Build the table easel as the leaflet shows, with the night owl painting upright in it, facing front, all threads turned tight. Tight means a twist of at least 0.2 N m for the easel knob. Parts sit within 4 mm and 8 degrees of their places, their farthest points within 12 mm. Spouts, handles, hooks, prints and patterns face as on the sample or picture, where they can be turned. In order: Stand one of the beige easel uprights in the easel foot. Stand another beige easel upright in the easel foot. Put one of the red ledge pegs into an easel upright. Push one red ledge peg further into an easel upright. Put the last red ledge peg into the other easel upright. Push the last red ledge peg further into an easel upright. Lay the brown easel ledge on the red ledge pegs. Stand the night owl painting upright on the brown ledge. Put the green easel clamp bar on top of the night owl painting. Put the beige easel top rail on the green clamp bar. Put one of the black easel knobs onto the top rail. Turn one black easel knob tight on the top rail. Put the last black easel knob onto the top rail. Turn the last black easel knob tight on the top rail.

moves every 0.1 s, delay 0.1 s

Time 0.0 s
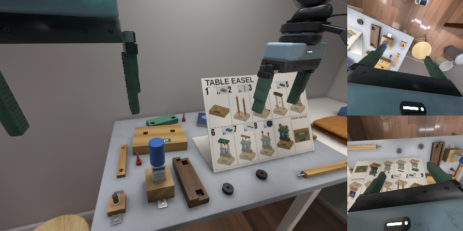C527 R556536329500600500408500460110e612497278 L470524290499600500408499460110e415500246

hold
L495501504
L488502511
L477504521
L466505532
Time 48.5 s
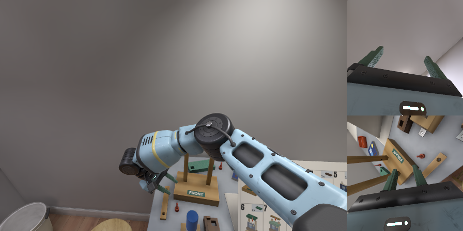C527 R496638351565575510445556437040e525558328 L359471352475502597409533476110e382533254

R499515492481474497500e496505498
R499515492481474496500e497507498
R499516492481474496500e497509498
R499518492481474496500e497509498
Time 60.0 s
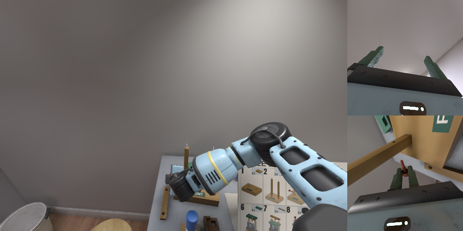C527 R496647375482563575491575435016e568566332 L359471352475502597409533476110e382533254

R500500503500499502500
hold
hold
hold
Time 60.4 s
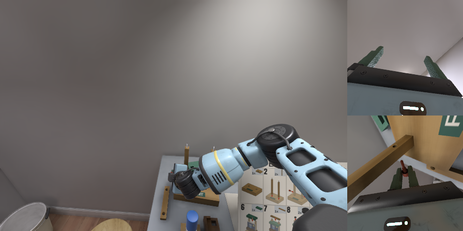C527 R496648377475562574488574434016e572567332 L359471352475502597409533476110e382533255

R503500500
R506500499500500499500
R508500499
R507500499
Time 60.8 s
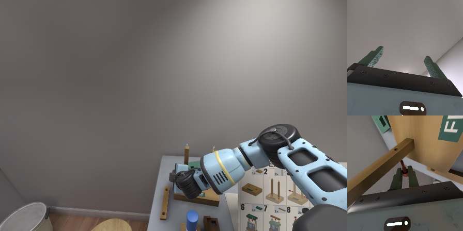C527 R498648377476562574489574434016e573567331 L359471352475502597409533476110e382533254

R506501499
R505501499
R504500499
R504501499
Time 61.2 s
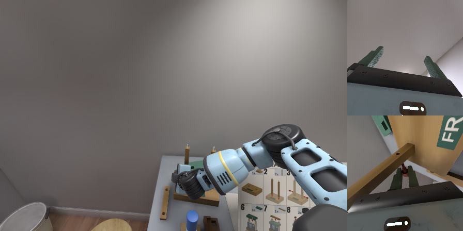C527 R500648377475562574489574434016e575567331 L359471352475502597409533476110e382533254

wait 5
R502501500
R500501500
R498501500
R497501500
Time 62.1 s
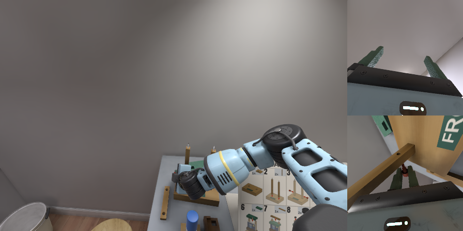C527 R500648377476562574489574434016e575567331 L359471352475502597409533476110e382533255

hold
R499500501
hold
hold
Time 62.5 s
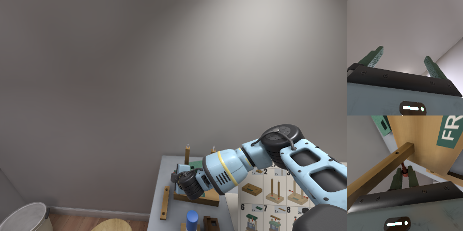C527 R499648377476563574489574434016e574567331 L359471352475502597409533476110e382533254

hold
R500499501
R500498501501501501500
R502498501
R504500499
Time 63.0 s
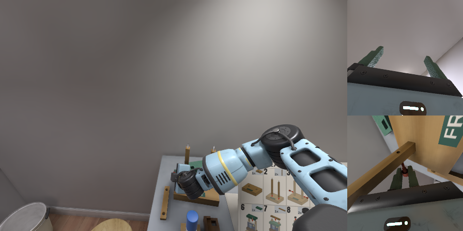C527 R499648377476562575488575435016e574567331 L359471352475502597409533476110e382533254

R504500499
R503500499
hold
hold
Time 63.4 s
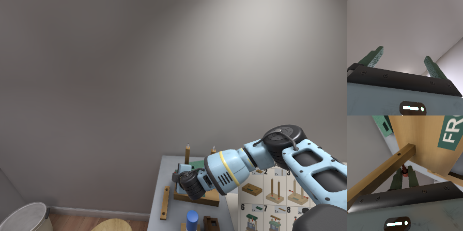C527 R501648377476562575488575435016e576567331 L359471352475502597409533476110e382533254

hold
hold
hold
R501500500500500500512
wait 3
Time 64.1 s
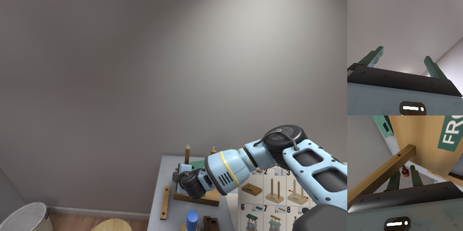C527 R501648377476562575488575435028e576567331 L359471352475502597409533476110e382533254

R500500500
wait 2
R500496496
R499490490499501500500
R496478481496506502500e500487502
R492466474493512505500e496482503
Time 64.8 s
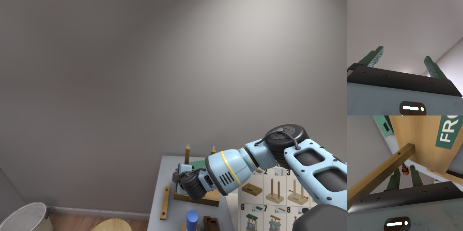C527 R501646375476562575487574434028e577566330 L359471352475502597409533476110e382533254

R488458472490519507500e491481504
R487455473488524509500e485483504
R489460476489528511500e483487504
R492466480491530513540e483492504
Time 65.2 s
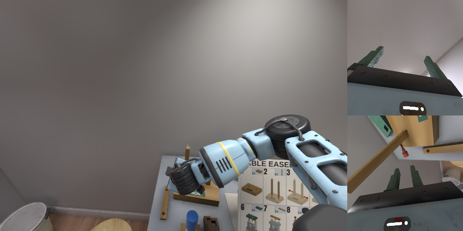C527 R497629364488570570463563431028e574559332 L359471352475502597409533476110e382533255

R497477486494530514540e485499503
R501487491497530514540e489505502
R504498498500530515528e493511500
R507510503502529517500e497516499
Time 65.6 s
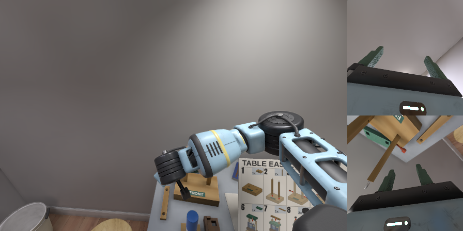C527 R495618357503576565425545452064e568558333 L359471352475502597409533476110e382533254

R511523509504528518500
R513534513506527519500
R514541517508525519500
R514546518508522518500e506531493
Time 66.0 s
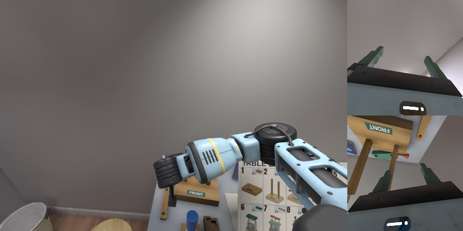C527 R499627361511574566403523491078e568567332 L359471352475502597409533476110e382533254

R511540515507516514500e504524494
R507527511505510510500
R503513505
R501504502501501501500
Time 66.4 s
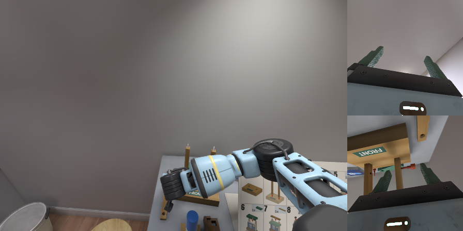C527 R504643367513570570401502517078e569578329 L359471352475502597409533476110e382533254

hold
R499500499500500500500
hold
R500500500
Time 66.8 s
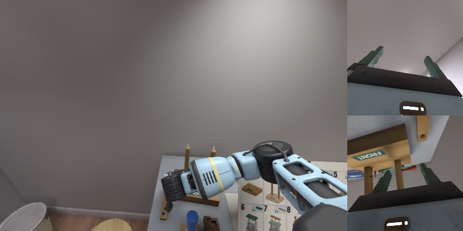C527 R504644367513569571402500518078e569579329 L359471352475502597409533476110e382533254

hold
hold
R501504504
R502509508
R502512512500499500500
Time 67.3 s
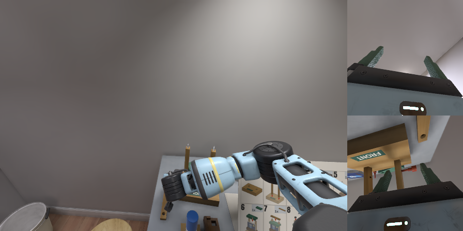C527 R504646368513569571402500518078e569579329 L359471352475502597409533476110e382533254

R502512513
R502510511
R501508507
hold
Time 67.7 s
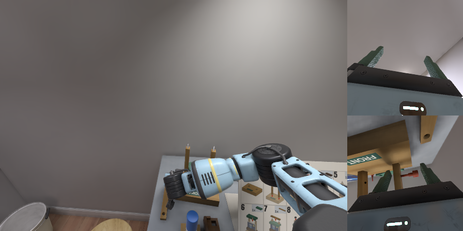C527 R505650373513569571401500517078e569581328 L359471352475502597409533476110e382533254

hold
hold
R500500500500500501488
hold
hold
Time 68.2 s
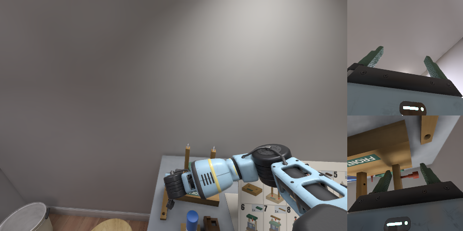C527 R505651374512569571401500517070e569581328 L359471352475502597409533476110e382533254

hold
R501500500500500500490
hold
R501499500501500500486
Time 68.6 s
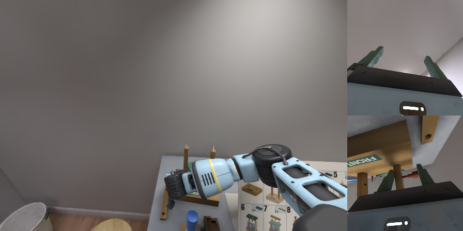C527 R506651374512569571401500517057e570582328 L359471352475502597409533476110e382533254

R503499499
R504499499500500500460
R505499499500500500460
R505499499500501500460
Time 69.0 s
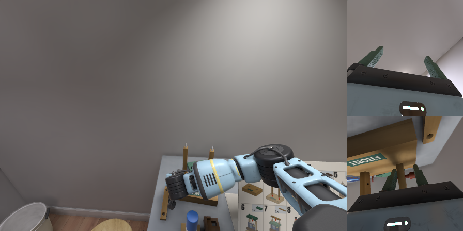C527 R507651373512569571401500517043e571581328 L359471352475502597409533476110e382533254

R503499499500501500460
R502499500500501500460
hold
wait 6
R502499500500501500515
